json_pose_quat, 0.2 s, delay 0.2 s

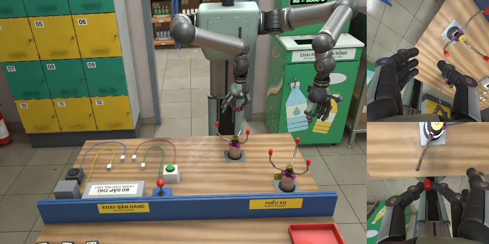R 316 60 219, -3 -1 -100, 12 -99 1, 7, tips 0 -14 144, 23 78 145, 0 11 146, -23 78 145. L 544 364 299, -1 -1 -100, 62 -78 0, 37, tips 0 28 145, 23 -26 147, 0 -26 146, -23 -26 146. Base. Camera 1760 -17 996, -85 -12 -51, -11 99 -5
{"right": {"position": [0.316, 0.060, 0.219], "rotation": [0.006, 0.998, 0.062, -0.014], "gripper": 0.007, "thumb": [0.000, -0.014, 0.144], "index": [0.023, 0.078, 0.145], "middle": [0.000, 0.011, 0.146], "ring": [-0.023, 0.078, 0.145]}, "left": {"position": [0.544, 0.364, 0.299], "rotation": [0.003, 0.944, 0.329, -0.006], "gripper": 0.037, "thumb": [0.000, 0.028, 0.145], "index": [0.023, -0.026, 0.147], "middle": [0.000, -0.026, 0.146], "ring": [-0.023, -0.026, 0.146]}, "base": [0.000, 0.000, 0.000]}

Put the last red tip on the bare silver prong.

{"right": {"position": [0.341, 0.079, 0.239], "rotation": [0.022, 0.996, 0.090, -0.006], "gripper": 0.000, "thumb": [0.000, 0.004, 0.135], "middle": [0.000, -0.018, 0.130], "ring": [-0.023, 0.078, 0.144]}, "left": {"gripper": 0.036}}
